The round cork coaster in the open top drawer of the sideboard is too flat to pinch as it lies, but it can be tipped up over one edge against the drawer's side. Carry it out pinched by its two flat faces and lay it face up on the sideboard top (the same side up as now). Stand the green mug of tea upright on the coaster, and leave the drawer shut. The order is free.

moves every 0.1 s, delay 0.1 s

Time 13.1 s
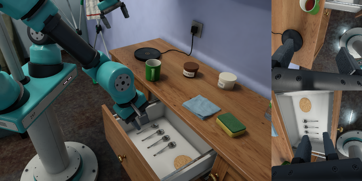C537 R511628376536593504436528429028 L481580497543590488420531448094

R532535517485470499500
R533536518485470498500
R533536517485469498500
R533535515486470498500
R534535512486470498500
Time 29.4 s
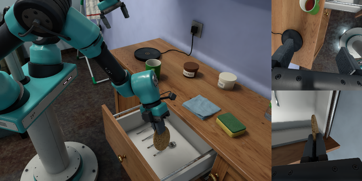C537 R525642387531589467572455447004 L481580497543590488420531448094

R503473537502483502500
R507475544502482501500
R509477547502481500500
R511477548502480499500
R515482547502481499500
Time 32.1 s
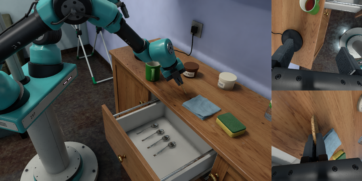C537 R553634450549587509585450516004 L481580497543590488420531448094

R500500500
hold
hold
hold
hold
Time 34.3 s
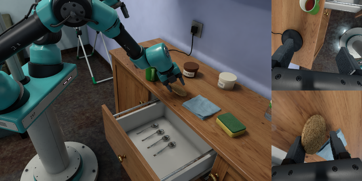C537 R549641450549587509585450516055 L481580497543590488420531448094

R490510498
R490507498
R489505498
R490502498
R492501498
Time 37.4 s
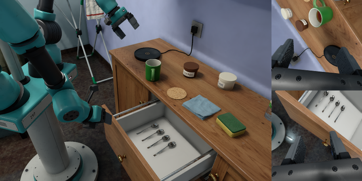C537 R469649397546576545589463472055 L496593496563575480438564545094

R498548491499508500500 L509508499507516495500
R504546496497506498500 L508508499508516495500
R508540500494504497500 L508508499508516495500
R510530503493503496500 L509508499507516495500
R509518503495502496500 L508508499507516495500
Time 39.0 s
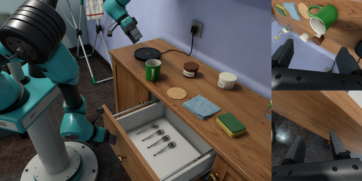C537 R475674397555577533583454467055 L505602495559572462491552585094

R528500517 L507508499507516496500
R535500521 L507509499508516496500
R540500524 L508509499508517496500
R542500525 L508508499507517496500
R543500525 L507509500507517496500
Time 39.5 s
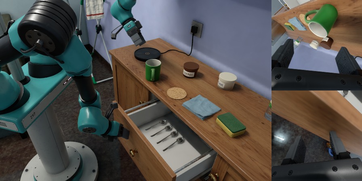C537 R490674406555577532583455467054 L509606494551573455522539589094

R543500525 L507508500507516496500
R542500524 L507508499507516497500
R543500525 L508509499507517497500
R540500523 L507508499507517496500
R536500521 L507509500507516497500
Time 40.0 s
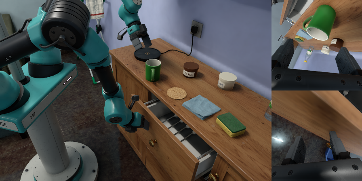C537 R512674419555577532583455467054 L513611494541577451552525582094

R531500518 L507508500508516497500
R525499514 L507509499508517497500
R518499510 L507508499507517497500
R514499508 L507508500507516497500
R511499506 L506509501507516497500
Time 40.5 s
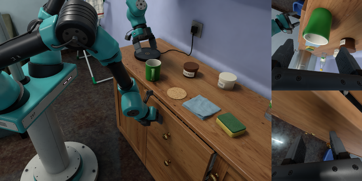C537 R527674428555577532583455467054 L517616494530581450577511563094

R509499505 L506508500507516497500
R508499504 L505507500507513498500
R507499504 L504505500505508499500
R506499503 L503502500502505499500
R505499502 L501501500
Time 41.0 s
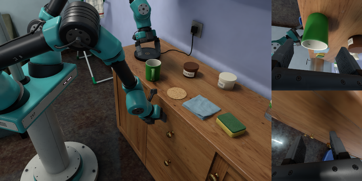C537 R532674431555577532583455467054 L520620494521586454591500542094

hold
R502499500
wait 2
R502499501
R504499502
R505499502
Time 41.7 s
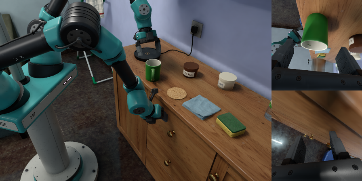C537 R532674431555577532583455467054 L520620494521586454591500541094

R505500502
R506500503
R508500504
R500500500
R500500499
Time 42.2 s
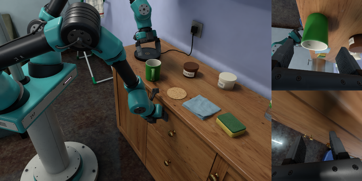C537 R533674432555577532582454466053 L520620494521586454591500541094

L500500500
hold
R501500501
hold
R499500499500500500540 L501502496
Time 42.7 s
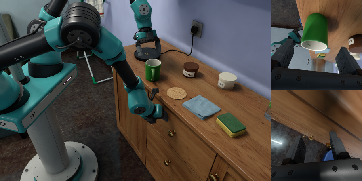C537 R533674432556577532582454467054 L520620494521586454591500541094

R495498497 L504507489
R490495493 L506513483
R482494488 L506518481
R475492485 L506522482
R470490483 L506525486
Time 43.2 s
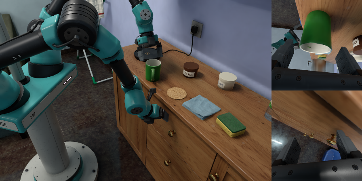C537 R529672429556576532582454467085 L522625488521586454591500541094

R470490483 L505523490
R473490483 L503520492
R477492486 L502514494500500500472
R485495491
R491497495
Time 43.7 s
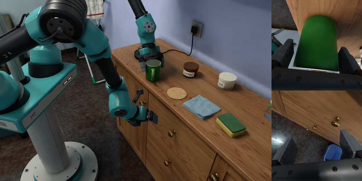C537 R514667420556576532582454467094 L524636482521586454591500541091

hold
L501500500
hold
R500500500
hold
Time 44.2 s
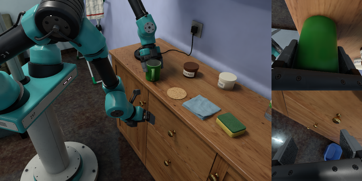C537 R512667419556577533582454467094 L525636482521586454591500541078

hold
L500497500
L500494500
L500488499
L502484497
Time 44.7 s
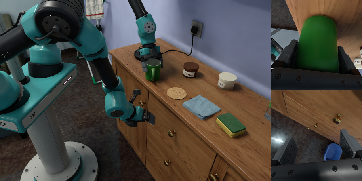C537 R512667419556577533583454467094 L525635482521586454591500541078

L506482492
L512485486
L517491478
L521497472
L523498470
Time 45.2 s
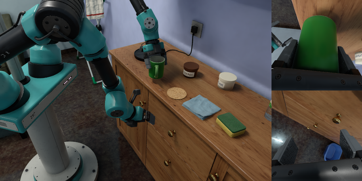C537 R512667419556577532582454467094 L529629476520586454591500541078

L524499470
L524499470
L525499468
L523499470
L522501471
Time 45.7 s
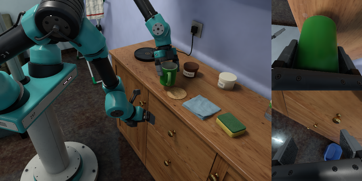C537 R512667419556577532582454467094 L543628459520587454591500541078

L517504477
L513507484
L508509491
L503510496
L500509499
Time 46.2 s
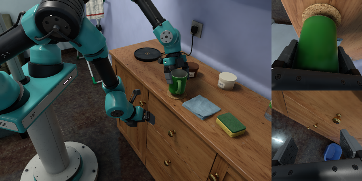C537 R512667419556577532582454467094 L551632448520586454591500541078

L500507500
L500504501
hold
hold
L499501500
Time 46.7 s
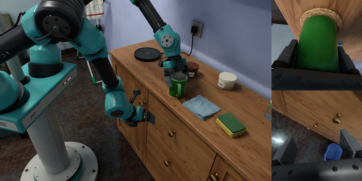C537 R512667419556577533582454467094 L552635448521586454591500541078

hold
hold
L500499500
hold
hold
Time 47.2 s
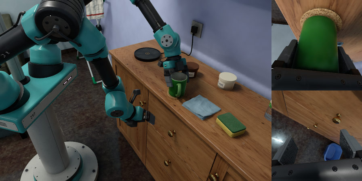C537 R512667419556577533582454467094 L551635448521586454591500541078

hold
hold
hold
hold
hold
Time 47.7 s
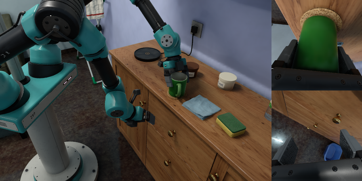C537 R512667419556577533582454467094 L551635448521586454591500541078

L500500500500500500516
hold
hold
hold
hold
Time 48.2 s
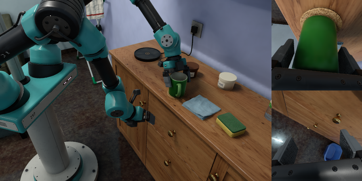C537 R512667419556577533582454467094 L552635448521586454591500541094

hold
hold
L500500501
L499497502
L497488506
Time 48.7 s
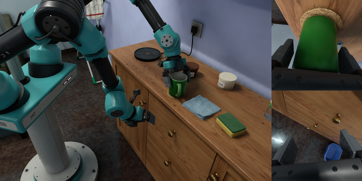C537 R512667419556577533582454467094 L551635448521586454591500541094

L495479511
L494472515
L493467517
L492461519
L492459519
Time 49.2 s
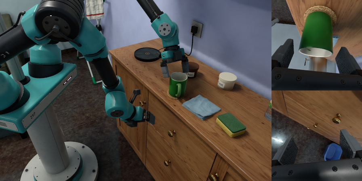C537 R512667419556577533583454467094 L549623454521586454591500541094

L493464516
L495473512
L497486506
hold
hold
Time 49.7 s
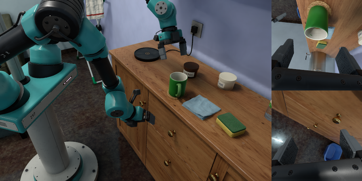C537 R512667419556577533582454467094 L545607462521586454591500541094

hold
hold
hold
hold
hold
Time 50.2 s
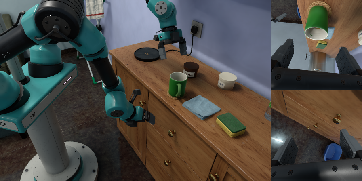C537 R512667419556577533582454467094 L545607462521586454591500541094

hold
hold
hold
hold
hold
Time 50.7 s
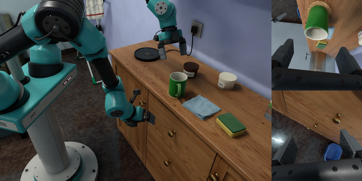C537 R512667419556577533582454467094 L545607462521586454591500541094

hold
hold
hold
hold
hold
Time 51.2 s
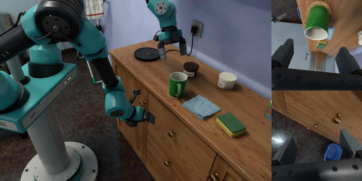C537 R512667419556577533582454467094 L545607462521586454591500541094

done
